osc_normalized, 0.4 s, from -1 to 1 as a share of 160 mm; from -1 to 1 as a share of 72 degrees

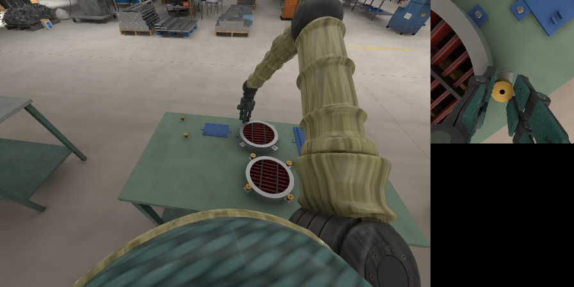R 793 -552 76, 0 1 -100, 100 0 0, 24. Base. Camera 122 -33 777, 60 -27 -76, -41 -91 0

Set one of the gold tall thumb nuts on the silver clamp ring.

[-0.002, -0.002, -0.001, -0.006, 0.000, -0.636, 1.00, 0.000, 0.000, 0.000]
